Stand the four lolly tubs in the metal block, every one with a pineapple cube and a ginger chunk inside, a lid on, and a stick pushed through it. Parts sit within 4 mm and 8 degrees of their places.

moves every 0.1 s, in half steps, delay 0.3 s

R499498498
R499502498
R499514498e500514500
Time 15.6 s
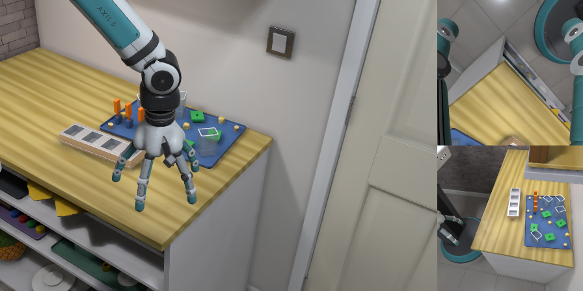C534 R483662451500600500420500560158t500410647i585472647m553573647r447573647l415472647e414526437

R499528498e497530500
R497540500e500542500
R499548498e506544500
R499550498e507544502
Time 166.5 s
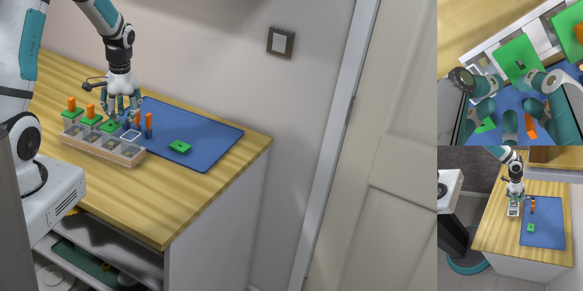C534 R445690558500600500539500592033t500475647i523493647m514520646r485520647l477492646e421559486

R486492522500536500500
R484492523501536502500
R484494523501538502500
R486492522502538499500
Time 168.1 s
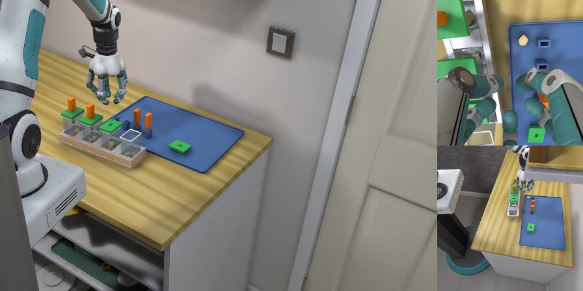C534 R432686579500600500600500505033t500475647i523493647m514520646r485520647l477492646e417565496

R493502510501536502500
R492506512501526502500
R490514516500516500500
R486536522
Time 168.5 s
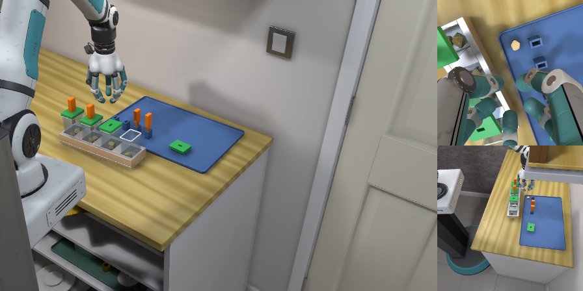C534 R430687582501600500597499477033t500475647i523493647m514520646r485520647l477492646e417567498

R483558525500502500500
R490568516
R496560506
R499536498
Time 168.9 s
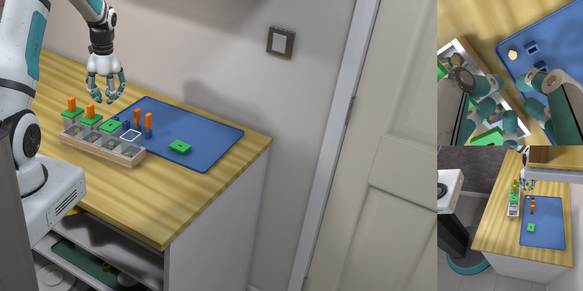C534 R428691586500600500593500464033t500475647i523493647m514520646r485520647l477492646e416570502

R501510497
hold
hold
R501518497
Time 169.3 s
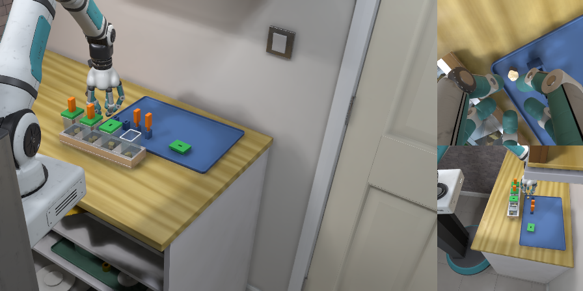C534 R426703588500600499593499463033t500475647i523493647m514520646r485520647l477492646e416577509

R501536497
R501544497
R504540498503500501500t500502500i498501500m500499500r501498500l501500500
R504536498t500505500i494502500m498497500r503496500l504501500
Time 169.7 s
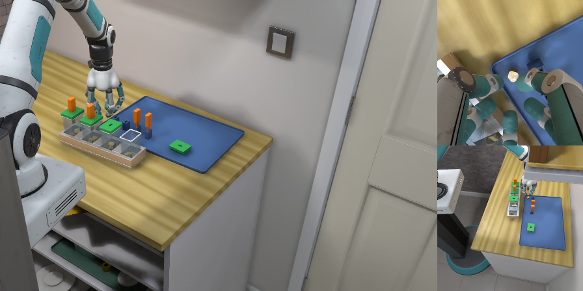C534 R426705588500600500593500463033t500475647i523493647m514520646r485520647l477492646e416577510

R503530497500498500500t500505500r503496500
R503516497500488500500t500505500m497497500r503495500l504502500
R506504493500478500500i497501499m497497500l504502500
R509498491500472500500t500502499i496501498m499498499r502497498l503501499
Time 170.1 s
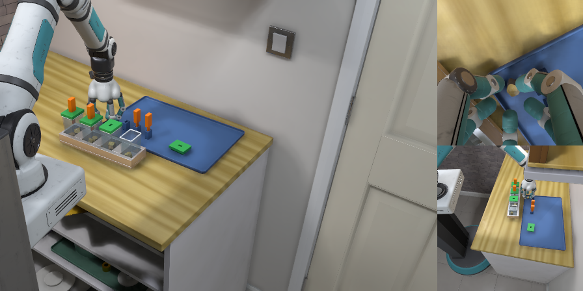C534 R426714588500600500593500463031t500477647i522493647m514519646r486519647l477493646e417582513

R509498491502472499500t500505498i492503496m496494497r505494496l507502497
R507498492502472499500t500501500i500500501m499498500r501500500l501500500
R507498492500472500500t500502499i498500499m499498499r502498499l503501499
R508498494498472501500t500503498i496501498m497496498r503496498l505501498
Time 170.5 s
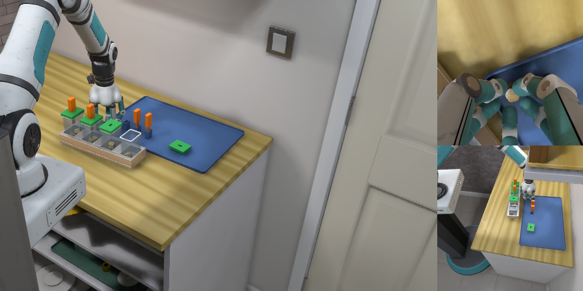C534 R427716587500600500597500477021t500482647i517495646m511516646r489515647l482494646e418583514

R510498493500472500500t500504498
R509498496500470500500l504501498
R510498498500470500500
R509498500500470500500i499500499
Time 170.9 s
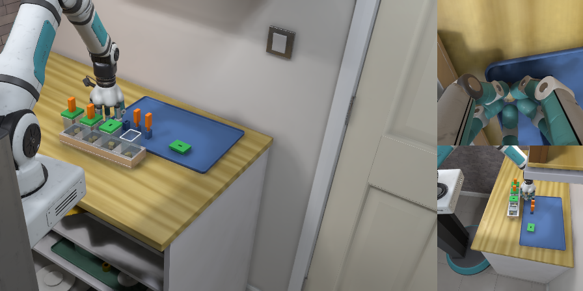C534 R429716586500600500600500497013t500485645i513496645m509512645r492511645l486495645e418582514

R511498499500468500500t500500501i501500500m500500501r500500501l500501500
R512498501500468500500t500499501i501500501m501501501r499501501l499500501
R512498501500472500500t500498501i502499501m501502501r499502501l498500501
R506502499500482500500i502499501r498502501
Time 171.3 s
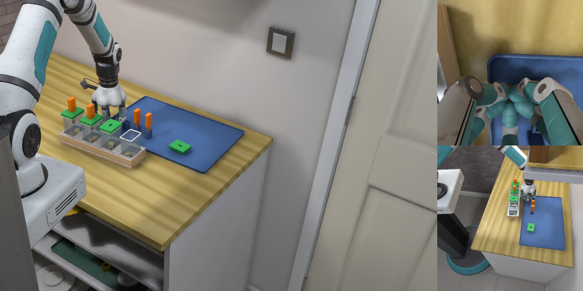C534 R431716586500600500598500519009t500487644i511496644m508510644r494509643l488496644e419582514

R504506498t500499501i502499502m501502502r499502502l498499502
R501508497t500503501m499499502r501499502l497499502
R501512497t500498501i503499501r498502501
Rm497496500
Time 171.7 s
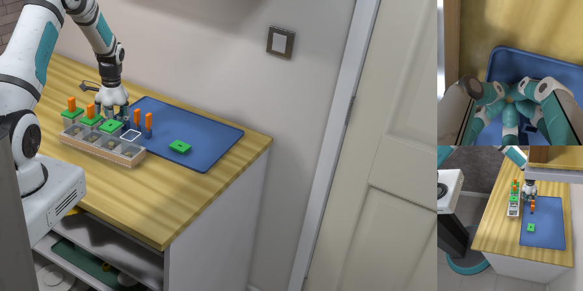C534 R432717587500600500592500538012t500485645i512496645m509512645r492511645l487496645e420583514

Rt500503499i497501499m499498499r502496498l502501499
Rt500508497i492503497m497495496r506492496l507502497
Ri491503496m497495496r506492496l508503496
hold
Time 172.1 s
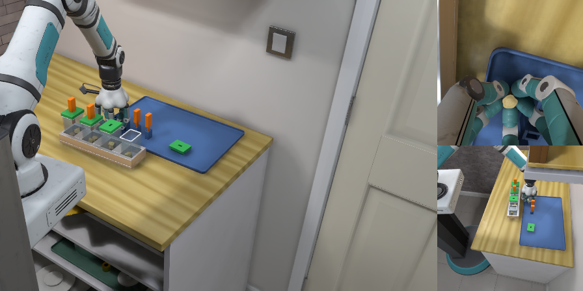C534 R432719587500600500592500539015t500484647i516495646m508512647r491513647l484495647e420584515

Ri493501496l506502497
R501494497r504492496l505501497
R501474497
R501450497
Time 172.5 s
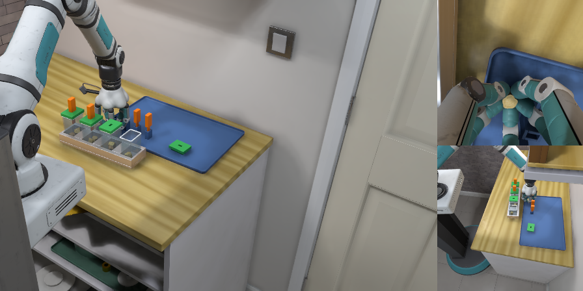C534 R432719587500600500592500538012t500486647i514496646m508511646r492512646l486496646e420584515

R505426491
R510412482
R519412465
R529424449
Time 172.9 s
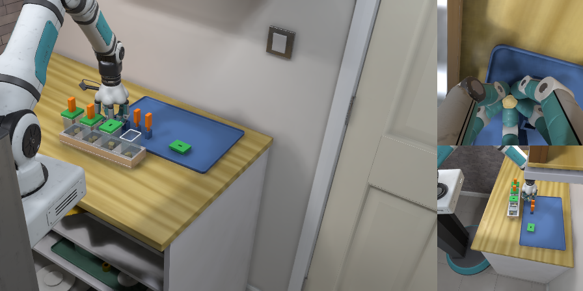C534 R432714587500600500592500538012t500485647i514496646m508511646r492512647l486495646e420581513

R539444431
R545460422
R547474416
R549482416
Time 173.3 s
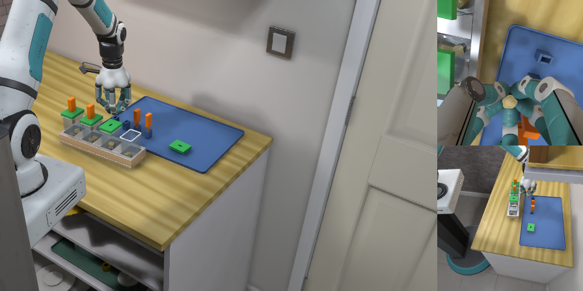C534 R436696580500600500592500538012t500485647i514496646m508511646r492512647l486495646e420570502

R546494419
R543506425
R534522440
R525530458500500500500
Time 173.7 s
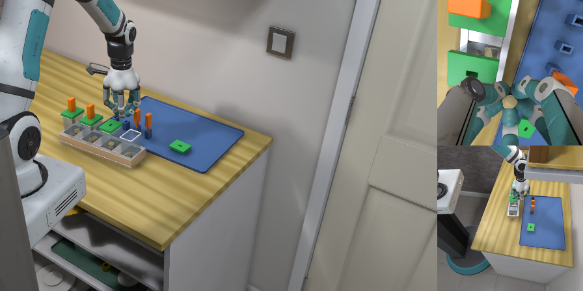C534 R446690564500600500592500538012t500485647i514496646m508511646r492512647l486495646e422561489

R513522476i492500496m498495497r504491495l505502498
hold
hold
hold
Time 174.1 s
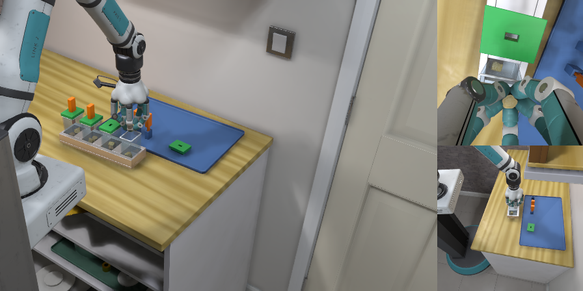C534 R453694551500600500592500538012t500485647i514496646m508511646r492512647l486495646e425559484

R502500499t500505497i494501497m498497498r503493496l504501498
R504502500t500502499i498500499m499499499r501498499l501500499
R504502500t500499500i501500500m500501500r500501500l499500500
hold
